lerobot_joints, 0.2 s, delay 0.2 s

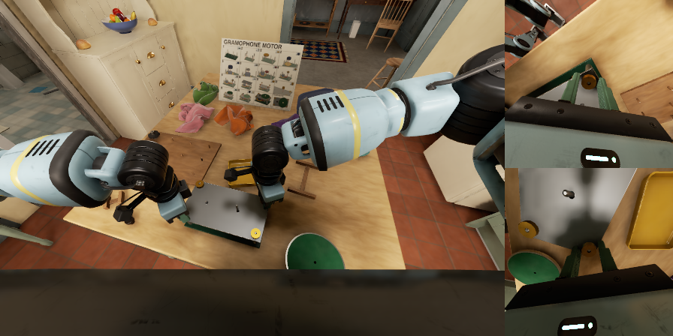R joints 126 15 -115 109 94 -67 -18, 407 -35 91, 0 -1 -100, 95 31 0, 33. L joints 106 51 -95 131 -102 85 23, 367 195 91, 1 1 -100, 85 52 1, 33. Torso joints 433. Base. Head 0 52. Camera 175 0 536, 62 0 -79, 0 -100 0
{"right_j1.pos": 125.6, "right_j2.pos": 15.4, "right_j3.pos": -114.8, "right_j4.pos": 109.4, "right_j5.pos": 94.2, "right_j6.pos": -66.6, "right_j7.pos": -17.7, "right_grip.pos": 30, "left_j1.pos": 105.8, "left_j2.pos": 50.6, "left_j3.pos": -95.1, "left_j4.pos": 130.8, "left_j5.pos": -101.8, "left_j6.pos": 85.1, "left_j7.pos": 22.6, "left_grip.pos": 30, "t1.pos": 433.0, "forward.pos": 0.0, "left.pos": 0.0, "turn_left.pos": 0.0, "pan.pos": 0.1, "tilt.pos": 52.0}

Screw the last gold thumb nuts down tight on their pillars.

{"right_j1.pos": 124.7, "right_j2.pos": 16.0, "right_j3.pos": -113.6, "right_j4.pos": 109.3, "right_j5.pos": 93.6, "right_j6.pos": -67.8, "right_j7.pos": -65.9, "right_grip.pos": 30, "left_j1.pos": 102.8, "left_j2.pos": 50.6, "left_j3.pos": -91.7, "left_j4.pos": 130.9, "left_j5.pos": -102.7, "left_j6.pos": 87.4, "left_j7.pos": 71.4, "left_grip.pos": 30, "t1.pos": 432.7, "forward.pos": 0.0, "left.pos": 0.0, "turn_left.pos": 0.0, "pan.pos": 0.1, "tilt.pos": 51.9}
